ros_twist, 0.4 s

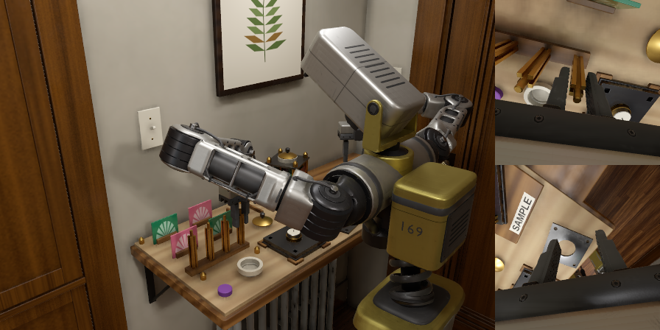R 319 -340 183, 0 0 -100, -71 -70 0, 48. L 412 92 99, 1 1 -100, -5 -100 -1, 23. Base. Camera -369 841 702, 66 -66 -37, -71 -70 -2

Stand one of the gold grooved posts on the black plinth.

right_twist: {linear: {x: 0.000, y: 0.000, z: 0.000}, angular: {x: 0.00, y: 0.00, z: 0.00}}
right_gripper: {position: 0.048}
left_twist: {linear: {x: 0.000, y: 0.000, z: -0.008}, angular: {x: 0.00, y: 0.00, z: 0.00}}
left_gripper: {position: 0.011}
cmd_vel: {linear: {x: 0.000, y: 0.000}, angular: {z: 0.000}}
